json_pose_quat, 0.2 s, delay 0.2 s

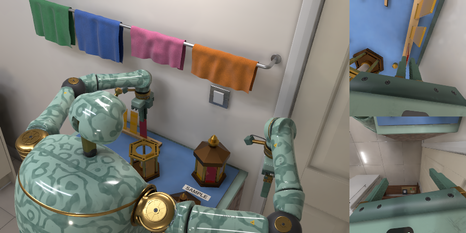R 410 -434 274, 0 -1 -100, 98 20 0, 110. L 608 200 140, 0 0 -100, 100 0 0, 10. Base. Camera -446 -561 1119, 70 39 -60, 52 -86 4
{"right": {"position": [0.410, -0.434, 0.274], "rotation": [0.003, 0.632, 0.775, -0.003], "gripper": 0.110}, "left": {"position": [0.608, 0.200, 0.140], "rotation": [0.001, 0.708, 0.706, 0.001], "gripper": 0.010}, "base": [0.000, 0.000, 0.000]}

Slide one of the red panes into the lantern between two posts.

{"right": {"position": [0.410, -0.434, 0.273]}, "left": {"position": [0.608, 0.200, 0.145], "gripper": 0.000}}
